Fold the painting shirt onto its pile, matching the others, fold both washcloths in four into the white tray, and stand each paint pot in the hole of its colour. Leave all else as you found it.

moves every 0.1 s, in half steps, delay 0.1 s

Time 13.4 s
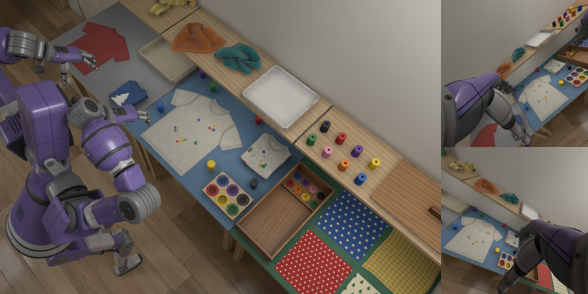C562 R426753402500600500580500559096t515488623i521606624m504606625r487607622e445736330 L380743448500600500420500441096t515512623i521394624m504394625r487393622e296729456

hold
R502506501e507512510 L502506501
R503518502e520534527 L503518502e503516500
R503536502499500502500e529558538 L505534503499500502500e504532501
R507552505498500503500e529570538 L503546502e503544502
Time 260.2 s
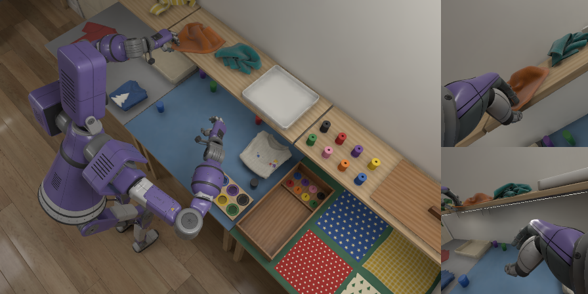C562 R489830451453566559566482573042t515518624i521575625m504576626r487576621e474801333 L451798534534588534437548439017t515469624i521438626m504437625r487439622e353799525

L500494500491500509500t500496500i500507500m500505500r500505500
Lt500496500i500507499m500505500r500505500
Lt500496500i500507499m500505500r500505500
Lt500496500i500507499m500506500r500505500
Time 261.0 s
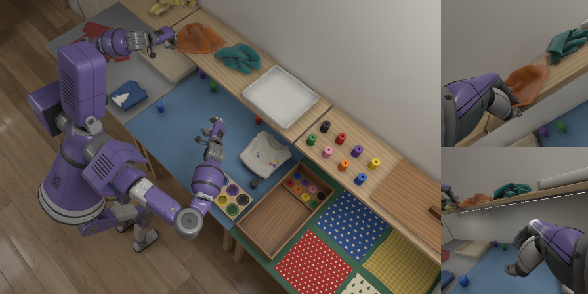C562 R489830451453566559566482573042t515518624i521575625m504576626r487576621e474801333 L451797534528592528434539436002t516464626i522449626m504447627r487451622e356796525

Lt501483495i498510497m501507497
Lt501477492i498512495m501507496
hold
hold
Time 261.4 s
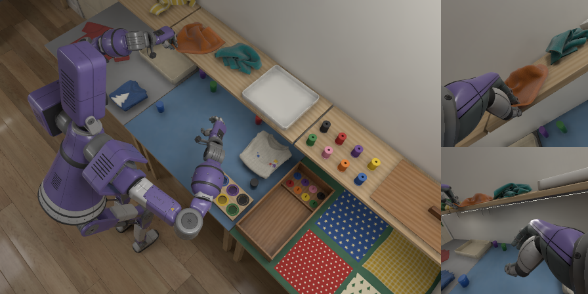C562 R489830451453566559566482573042t515518624i521575625m504576626r487576621e474801333 L451797534528592528434539436000t516463625i522450626m504448627r487453622e356796525

hold
L498490499499500502500
L496474495
L493456490497500500500e507468500
L490446486496502502500
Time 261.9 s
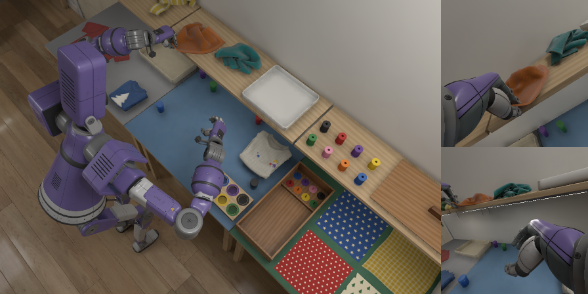C562 R489830451453566559566482573042t515518624i521575625m504576626r487576621e474801333 L450794534527592528434539436000t516463625i523450626m504448627r487453622e357795525

L488440486497502505500
L489438485495504507500
L490440483494504505500
L488440482494506505500
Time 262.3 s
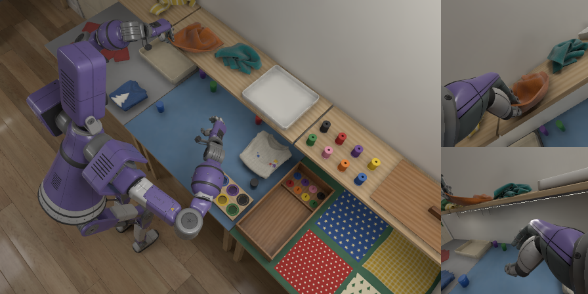C562 R489830451453566559566482573042t515518624i521575625m504576626r487576621e474801333 L448783531525594525432535436000t516463625i523450626m504448627r487453622e359788525

L488440482495506507500
L490440480495506507500
L488442479495504504500
L486442478495504504500
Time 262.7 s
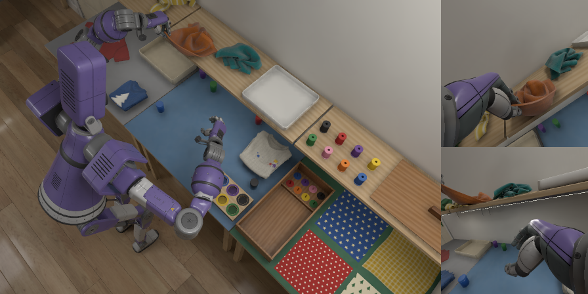C562 R489830451453566559566482573042t515518624i521575625m504576626r487576621e474801333 L446771527522595520428530437000t516463625i523450626m504448627r487453622e363780523

L486444478497504505500
L487446476497506505500e499446487
L488454479498506503500e488446489
L489466485
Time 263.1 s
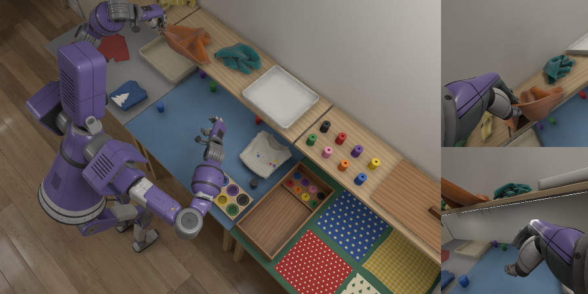C562 R489830451453566559566482573042t515518624i521575625m504576626r487576621e474801333 L443759522520597516425526439000t516463625i523450626m504448627r487453622e365771521

L494480491499502502500
hold
hold
hold
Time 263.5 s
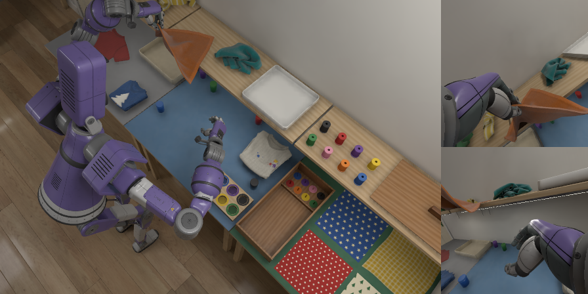C562 R489830451453566559566482573042t515518624i521575625m504576626r487576621e474801333 L442755520519597515424524440000t516463625i523450626m504448627r487453622e364766520

hold
hold
hold
hold
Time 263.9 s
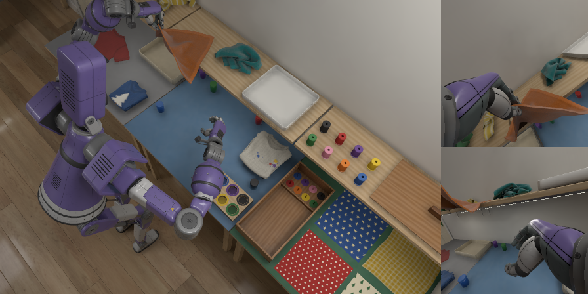C562 R489830451453566559566482573042t515518624i521575625m504576626r487576621e474801333 L442755520519597515424524440000t516463625i523450626m504448627r487453622e364766520

hold
hold
hold
hold
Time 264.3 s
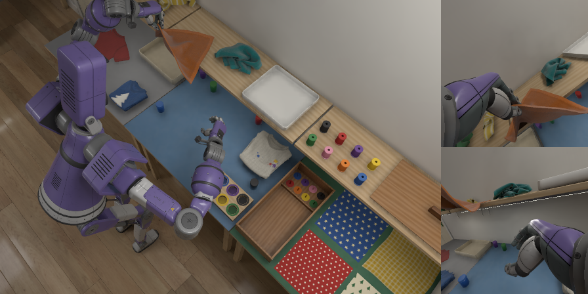C562 R489830451453566559566482573042t515518624i521575625m504576626r487576621e474801333 L442755520519597515424524440000t516463625i523450626m504448627r487453622e364766520

hold
hold
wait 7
R501496498505506496500t500502500i500499500m500498500r500499500
R498490499510510493500t500504500r500498500
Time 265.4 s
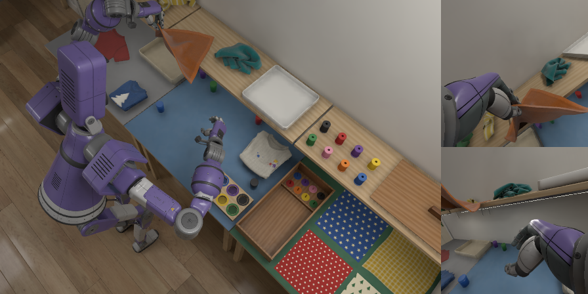C562 R489830451454565560566481572042t515518624i521575625m504576626r487576621e474801333 L442755520519597515424524440000t516463625i523450626m504448627r487453622e364766520

R497486498511514491500t501508499i500497500m500498499
R496486499511512491500t500502500i500499500
R497486500511512491500t500498500i500499500m500499500
R493488503511510491500
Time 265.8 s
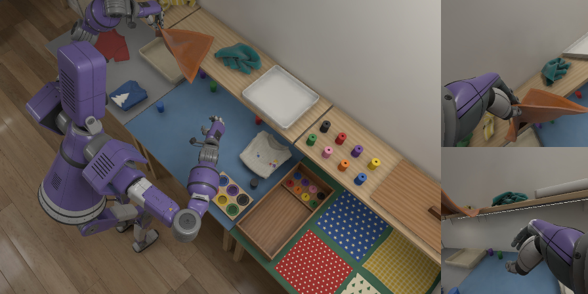C562 R489827451463563568571471565035t515523624i521573625m504573625r487574621e473797330 L442755520519597515424524440000t516463625i523450626m504448627r487453622e364766520

R490488503511510491500
R490488503512510494500
R492488504512510494500
R494486505513510492500e491534496
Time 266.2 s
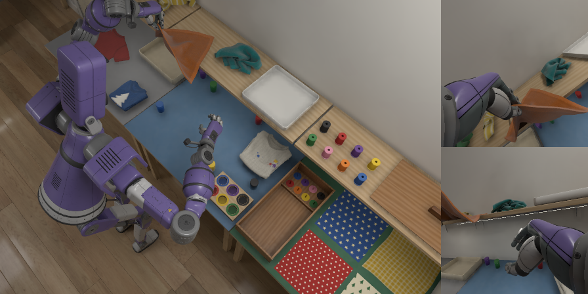C562 R487824452473559576574462556038t515520624i521573625m504573625r487574621e471798328 L442755520519597515424524440000t516463625i523450626m504448627r487453622e364766520

R490482507516514487500e483562496
R487478511522520483500e476592500
R484478513524522483500e469614510
R481476516523522482500e465618524
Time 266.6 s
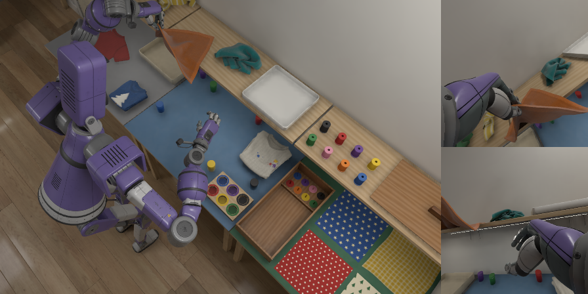C562 R485820454488550586575447540038t515520624i521573625m504573625r487574621e467814329 L442755520519597515424524440000t516463625i523450626m504448627r487453622e364766520

R476478520523522482500e461622538
R475476521523522482500e455618549
R474478523523520485500
R474478526523522485500
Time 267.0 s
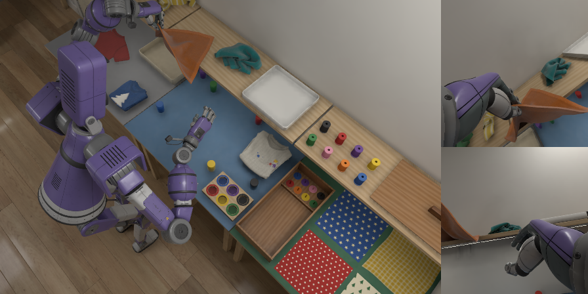C562 R482815458506537593572434522038t515520624i521573625m504573625r487574621e461832335 L442755520519597515424524440000t516463625i523450626m504448627r487453622e364766520

R473480527522522483500
R471480531522520483500
R468478531524520483500
R470480532524520483500e406572590
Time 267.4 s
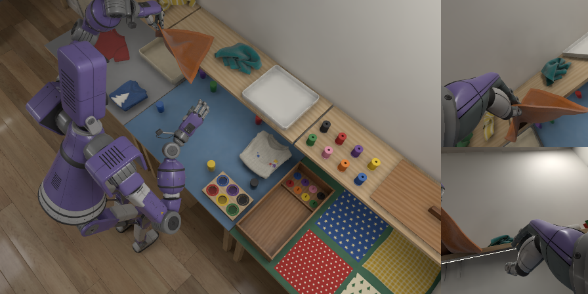C562 R477810464523521595566425500038t515520624i521573625m504573625r487574621e448853350 L442755520519597515424524440000t516463625i523450626m504448627r487453622e364766520

R468480534524522483500e397560593
R469478537522522483500e408542591
R466478544514514488500e445522581
R464478553507506493500e496506568
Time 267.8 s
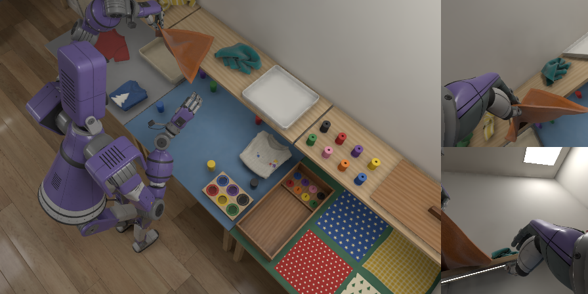C562 R471805471539502592555419479038t515520624i521573625m504573625r487574621e428866369 L442755520519597515424524440000t516463625i523450626m504448627r487453622e364766520

R470480552e529496555
R478486545e535492544
R485492528500500500500e523492526
hold
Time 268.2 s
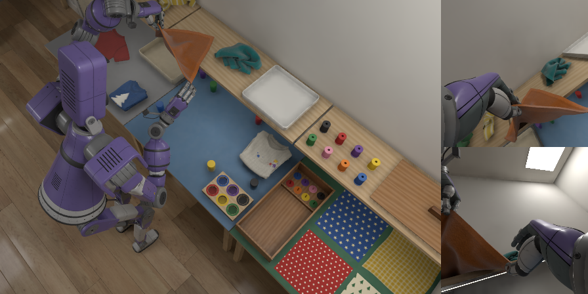C562 R465801481540500592553419476038t515520624i521573625m504573625r487574621e430866381 L442755520519597515424524440000t516463625i523450626m504448627r487453622e364766520

hold
hold
hold
hold
R501500498
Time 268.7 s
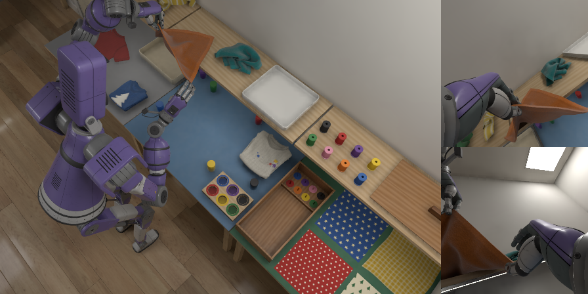C562 R465801482540500592553419476038t515520624i521573625m504573625r487574621e431866382 L442755520519597515424524440000t516463625i523450626m504448627r487453622e364766520

hold
hold
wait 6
R506500512e520494510
R511500525t500501500i500499500m500499500r500499500e536490518
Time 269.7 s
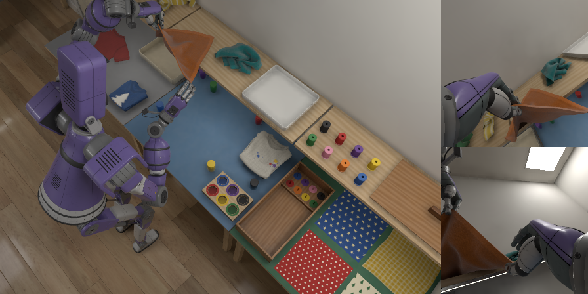C562 R465801481540500592553419476038t515520624i521573625m504573625r487574621e431865382 L442755520519597515424524440000t516463625i523450626m504448627r487453622e364766520

R516500533t500504500i500498500e531488525
R516500533t500501500m500498500r500498500e519490528
R512500531t500501500m500499500r500496500e516492526
R510500527t500505499i500497499m500497499r500494500e519490521
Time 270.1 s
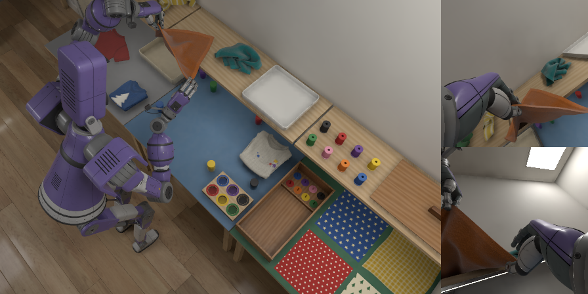C562 R468801488540500592553419476034t515522624i521571625m504572625r487573621e438863388 L442755520519597515424524440000t516463625i523450626m504448627r487453622e364766520

R509500519t500504500i500496500m500495500r500496500e514492515
R506500512r500497500e509496509
Rt500502501i500497501
Rt500502500i500499500r500496500
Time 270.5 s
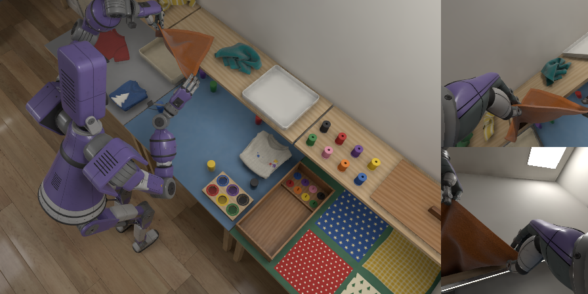C562 R470801492540500592553419476027t515526624i521568625m504567625r487568621e440862390 L442755520519597515424524440000t516463625i523450626m504448627r487453622e364766520

R500500500t501509498i500496499m500498499r500495500
Rt500503500i500496500m500496500r500497500
Rt500502500i500498500m500499500r500497500
Rt500504499i500497499m500498499r500497500
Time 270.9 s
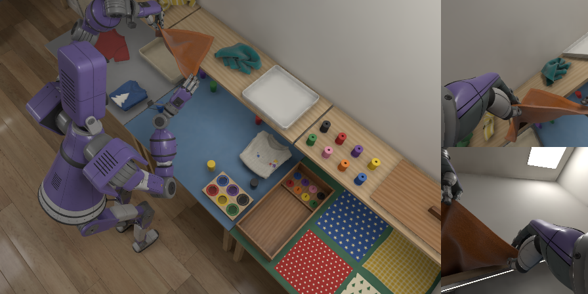C562 R470801492540500592553419476018t516532623i521564625m504565625r487563621e440862390 L442755520519597515424524440000t516463625i523450626m504448627r487453622e364766520

Rt500499500i500499500m499500500r500499500
Rt500504499i500497500m500498500r500497500
Rt499498501i500501501m500500501r500502500
Rt500501500i500500499r500498500
Rt500506499i500497499m500498499r500498500
Rt500502501i500497501m500497500r500499500
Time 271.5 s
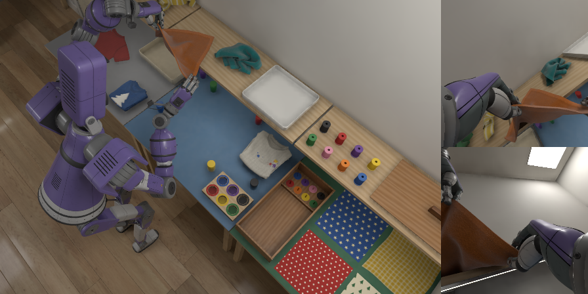C562 R470801492540500592553419476015t515532624i521562625m504563625r487561621e440862390 L442755520519597515424524440000t516463625i523450626m504448627r487453622e364766520

Rt500501500i500499501m500499500r500498500
Rt500497502i500501501m500499501r500501500
Rt500499500i500499500m500499500
Rt500503500i500495500m500495500r500495500
Rt500505500m500495500r500495500
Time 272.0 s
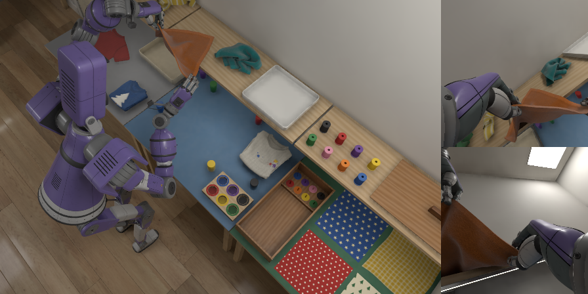C562 R470801492540500592553419476012t515534624i521560626m504561625r487560621e440862390 L442755520519597515424524440000t516463625i523450626m504448627r487453622e364766520

Ri500494500m500495500r500495500
Rt500504500i500494500m500495500r500495500
Rt500505500i500494500m500495500r500495500
Rt500506500i500493499m500495500r500495500
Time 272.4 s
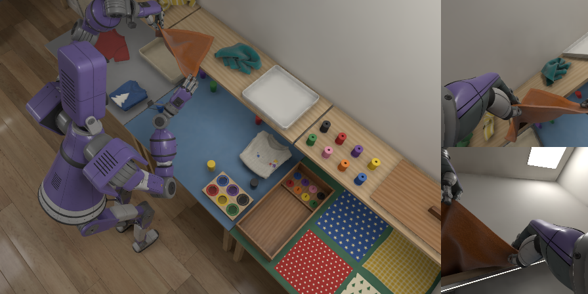C562 R470801492540500592553419476002t515537625i521554626m504554626r487553622e440862390 L442755520519597515424524440000t516463625i523450626m504448627r487453622e364766520

Rt500507500i500493498m500494500r500495500
Rt500504499m500493499
Rt501511497i499493498m500496498
Rt501519494i498489496m500495497
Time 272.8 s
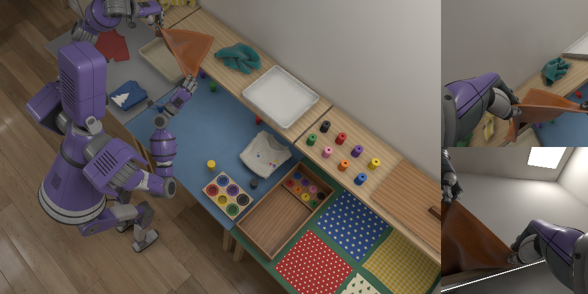C562 R470801492540500592553419476000t515536626i522551626m504551627r487548622e440862390 L442755520519597515424524440000t516463625i523450626m504448627r487453622e364766520

Rt502524492i498487495m501494496
hold
Rt502523492
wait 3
R503490495492500501500 L496500502500500497500
R507478490484500501500 L493498503
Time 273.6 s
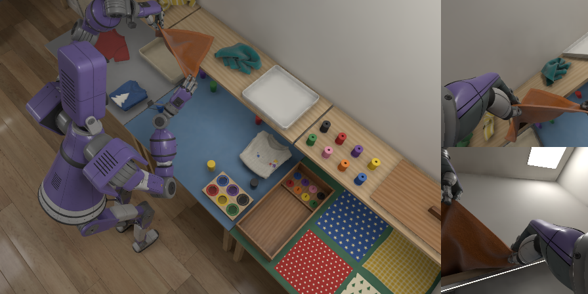C562 R470801492540500592553419476000t515537626i521551626m505551627r487547622e440862390 L442755520519597515424524440000t516463625i523450626m504448627r487453622e364766520

R509464484477500501500 L489496505498498496500
R508456481472498502500 L486496502499498494500
R507452480468498504500 L486496502499498494500
R505450479466498503500 L484498501499498494500
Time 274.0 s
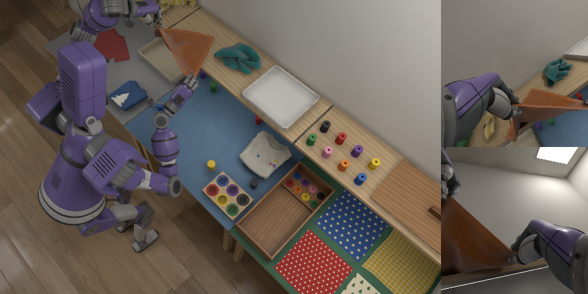C562 R471795489540514591555417488000t515537626i521551626m505551626r487547622e448858391 L440754521522597515425526439000t516463625i523450626m504448627r487453622e362767521

R504452481466498503500 L484498501499498494500
R504452481467498501500e568434532 L486498500499500494500
R504450481466498503500e567426538 L485498497497500493500
R501450481466498503500e559422545 L486500495499498492500
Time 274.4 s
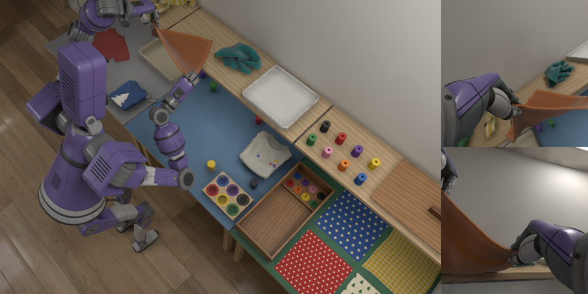C562 R472786485538535586556418508000t515537626i521551626m505551626r487547622e463847396 L437754521525596515427529438000t516463625i523450626m504448627r487453622e359768522

R500448483466498503500 L486500492500498493500
R498446482466498503500 L484500491500498493500
R498446482466498503500 L483500490500498493500
R497448480466498503500 L483502490500498493500
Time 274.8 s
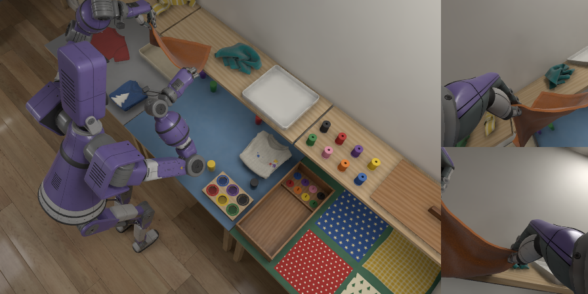C562 R472775480536557574558424530000t515537626i521551626m505551626r487547622e475826409 L434753519531594514429533437000t516463625i523450626m504448627r487453622e355770523

R497448480466498503500 L482500487501498491500
R494450481469498502500e522400531 L483500486500498490500
R493450478467496501500e541374487 L483500483500498490500
R496454475466498503500e551354446 L484502481500498493500
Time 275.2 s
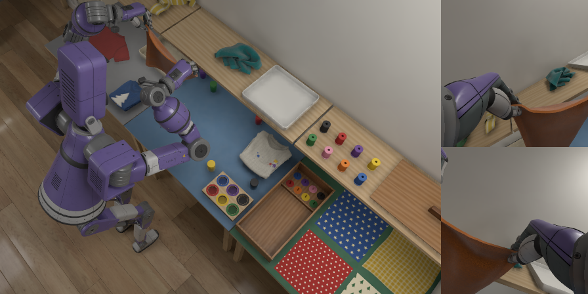C562 R471766476534571561558433546000t515537626i521551626m505551626r487547622e478811415 L431753517536592515432537437000t516463625i523450626m504448627r487453622e352772524

R499456467468500504500e540354430 L487502474501500491500
R498460464468500504500e523370433 L490506469501500491500
R498468469473498503500e509406450 L493506473503500492500
R497474476480498503500e501432464 L496504478502498494500
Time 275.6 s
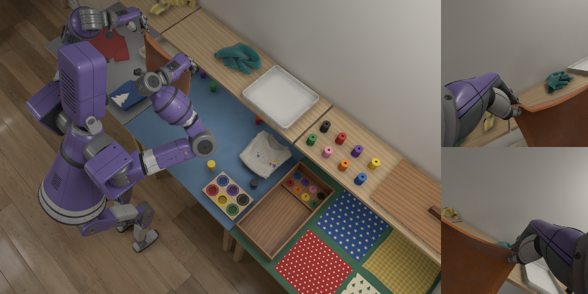C562 R471758469533584543559446561000t515537626i521551626m505551626r487547622e486783404 L428754512542589516435542436000t516463625i523450626m504448627r487453622e350773524

R498486486489498502500 L499504487
hold
hold
hold
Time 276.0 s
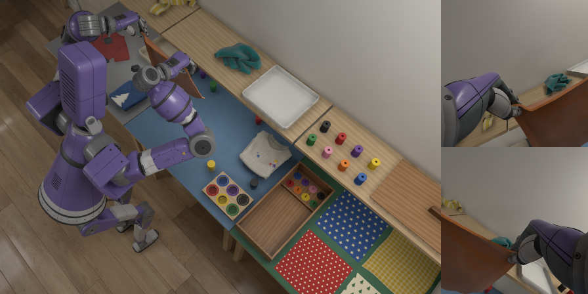C562 R470755465531588535559453566000t515537626i521551626m505551626r487547622e486774399 L428755509544588518437544436000t516463625i523450626m504448627r487453622e350773524

hold
hold
hold
hold
